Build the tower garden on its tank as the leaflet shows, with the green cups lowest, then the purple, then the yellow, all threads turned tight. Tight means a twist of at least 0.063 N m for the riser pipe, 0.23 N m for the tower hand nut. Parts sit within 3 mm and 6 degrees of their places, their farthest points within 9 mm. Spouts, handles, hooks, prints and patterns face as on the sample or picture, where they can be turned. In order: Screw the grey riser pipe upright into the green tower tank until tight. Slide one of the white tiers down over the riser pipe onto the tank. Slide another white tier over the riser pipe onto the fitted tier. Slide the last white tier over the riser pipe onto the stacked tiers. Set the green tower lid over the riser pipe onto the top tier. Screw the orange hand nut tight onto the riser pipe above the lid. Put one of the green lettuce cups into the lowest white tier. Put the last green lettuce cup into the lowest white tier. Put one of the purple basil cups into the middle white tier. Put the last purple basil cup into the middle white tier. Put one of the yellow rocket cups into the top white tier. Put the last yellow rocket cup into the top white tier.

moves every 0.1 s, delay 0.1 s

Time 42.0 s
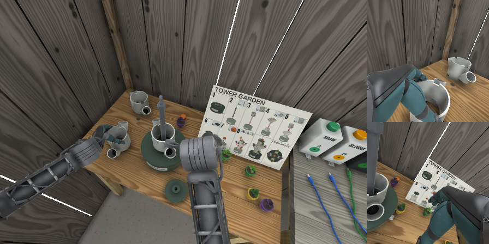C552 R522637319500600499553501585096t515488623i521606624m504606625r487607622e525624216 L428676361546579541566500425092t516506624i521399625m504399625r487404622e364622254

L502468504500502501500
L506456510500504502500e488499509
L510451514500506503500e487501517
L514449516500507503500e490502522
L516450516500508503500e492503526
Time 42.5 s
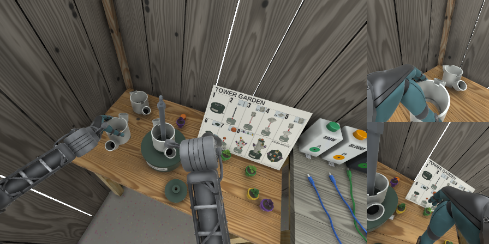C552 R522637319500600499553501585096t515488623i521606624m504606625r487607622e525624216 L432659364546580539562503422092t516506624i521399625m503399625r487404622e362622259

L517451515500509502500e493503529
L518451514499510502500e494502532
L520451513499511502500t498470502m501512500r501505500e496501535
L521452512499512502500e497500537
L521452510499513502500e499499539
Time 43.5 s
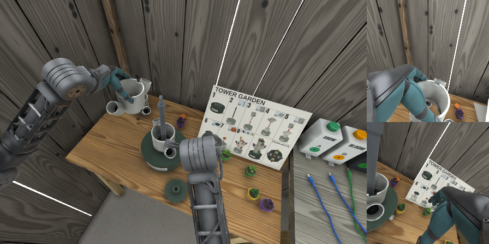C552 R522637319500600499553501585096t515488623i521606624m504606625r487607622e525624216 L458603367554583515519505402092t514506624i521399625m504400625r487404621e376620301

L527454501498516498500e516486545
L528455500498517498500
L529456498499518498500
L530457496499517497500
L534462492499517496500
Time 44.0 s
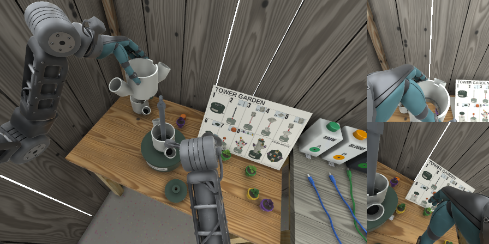C552 R522637319500600499553500585096t515488623i521606624m504606625r487607622e525624216 L471580362557582496491502400092t515506624i521399625m504400625r487404621e390613317

L536470490499516496500
L528492491499513497500
L517512494500510498500
L507515496
hold
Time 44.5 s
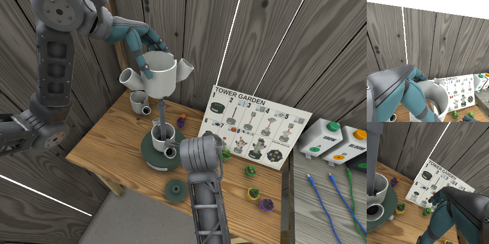C552 R522637319500600499553501585096t515488623i521606624m504606625r487607622e525624216 L485571352557579478465500406092t515506624i521399625m504400625r488404621e401609321

hold
hold
L498517501500500499500
L498535501501499498500
L498548500t502470502r501506501
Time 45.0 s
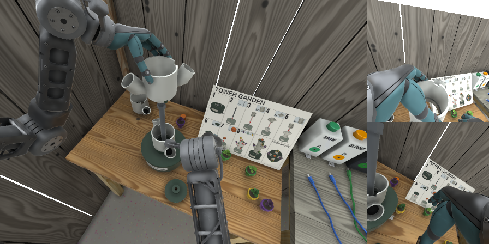C552 R522636319500600499553500585096t515488623i521606624m504606625r487607622e525624216 L485575352558578478464500407092t515506624i521399625m504400625r488404621e399612319

L499553500
L499555500
L499555500
L500555500t500470502i499519503r501504500
L501553500
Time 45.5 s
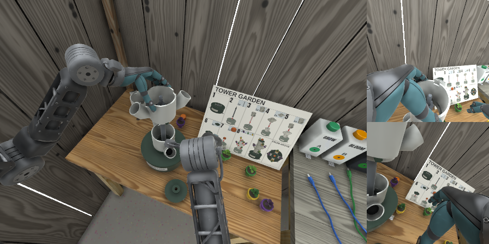C552 R522637319500600499553501585096t515488623i521606624m504606625r487607622e525624216 L484603352559578479465501406092t517507624i521399625m504400625r488405622e385622301

L500546500
L500536500
L500520501
L500506501t499470502r500505501
hold
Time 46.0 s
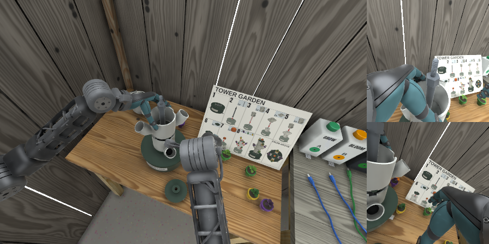C552 R522637319500600499553501585096t515488623i521606624m504606625r487607622e525624216 L484625352559578479465501406092t516506624i521399625m504400625r488405622e378625291

hold
hold
L500502499
L500504499501500500500
L499505499
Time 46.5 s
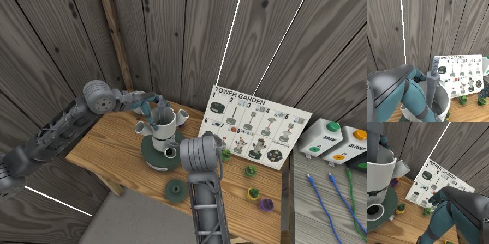C552 R522637319500600499553501585096t515488623i521606624m504606625r487607622e525624216 L484626352559578479465501406092t516506624i521399625m504400625r487405622e378625290

L499505500
L500505500t498471502r501504500
L500505500
L500506500
L500506500
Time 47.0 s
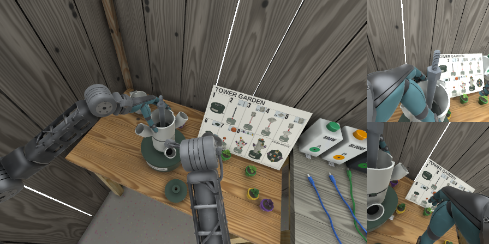C552 R522637319500600499553501585096t515488623i521606624m504606625r487607622e525624216 L484629352559578479465502406092t515507624i521399625m504400625r488404622e377625289

L500505500
hold
hold
hold
L501501499500499501500
Lt501471502r501505501
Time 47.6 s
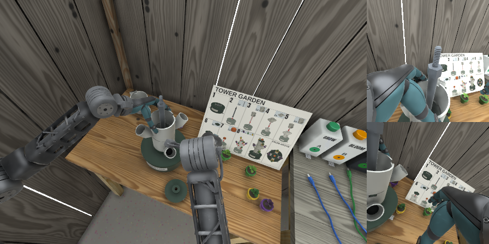C552 R522637319500600499553501585096t515488623i521606624m504606625r487607622e525624216 L484631352559578479465502406092t515507624i521399625m504400625r488404622e377625288

L501501499500499500500
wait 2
L501502500t500485502i499510502m500506500r500502500
Lt499500500i500501500m499500500r500500499
Lt500502500i500498500m500498500r500498500
Lt500503500i500496499m500495500r500496500
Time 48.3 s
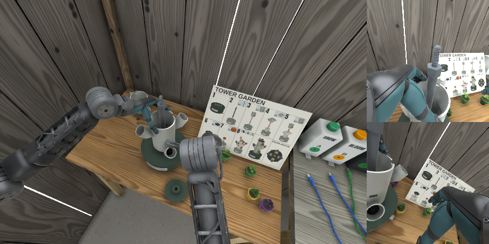C552 R522637319500600499553501585096t515488623i521606624m504606625r487607622e525624216 L484631352559578480466502406095t516509624i521399625m504399625r488404622e377625288

Lt500506498i500491496m500489498r500488498
L498499500t499510495i500490494m500490497r500486497
L490487500i500493496m500494497r500489497
L480475501t499503498i500498499
L472472509498499501500t500499500
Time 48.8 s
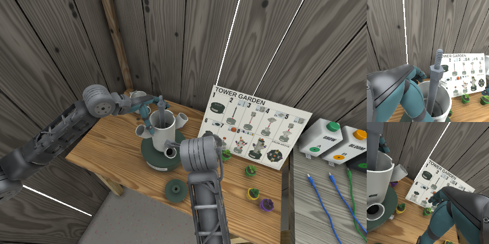C552 R522637319500600499553501585096t515488623i521606624m504606625r487607622e525624216 L480626353559578480466502406096t515520619i521387620m504388622r488389619e375624289

L468479519497499503500r500499500
L470495531496499505500
L473511539495498506500
L474520542496498506500
L474524541497499506500
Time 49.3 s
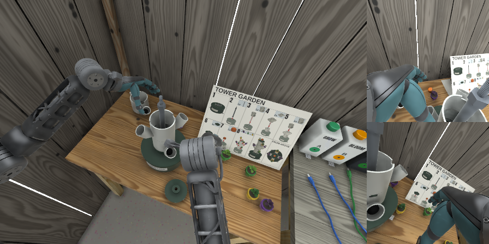C552 R522637319500600499553500585096t515488623i521606624m504606625r487607622e525624216 L471624372552582479469495405096t515518620i521388621m504388622r488387619e375620301

L473525540498500506500
L472524539498501506500
L470524537499502505500
L467525535500502505500
L464525532501502506500
